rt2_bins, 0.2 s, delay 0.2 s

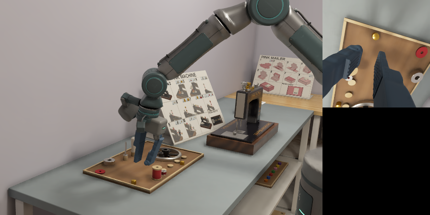R 675 17 85, 15 -7 -99, 91 -38 17, 25. Base. Camera 498 1157 521, 10 -97 -23, -99 -11 5

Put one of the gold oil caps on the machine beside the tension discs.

0 129 129 118 128 128 128 185 128 128 128
